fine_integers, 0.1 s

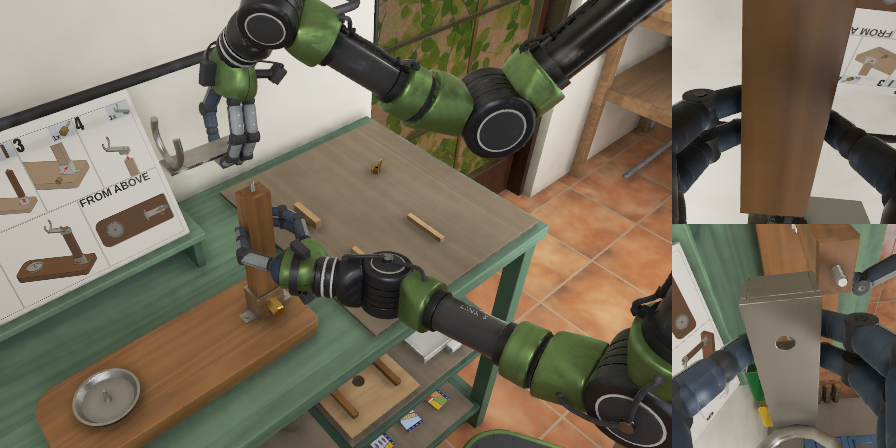R 676 47 369, 13 23 -96, -86 50 0, 30, tips 0 -23 144, 12 25 146, -12 25 147. L 630 58 239, 86 -50 0, 50 86 0, 38, tips 0 28 144, 12 -28 146, -12 -28 146. Base. Camera 264 657 859, 27 -69 -67, -94 -35 -1
67554,4738,36922,-14463,25158,1966,3036,0,-2276,14402,1151,2463,14610,-1152,2478,14665,62995,5774,23912,4100,15307,-4150,3847,0,2752,14402,1151,-2789,14569,-1152,-2821,14576,0,0,0

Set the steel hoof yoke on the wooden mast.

67295,4862,36978,-14458,25122,2005,1564,0,550,13181,1151,-137,13620,-1152,-297,13567,62947,5791,23917,4080,15320,-4128,2383,0,-226,13208,1152,-299,13770,-1151,-237,13774,0,4,3
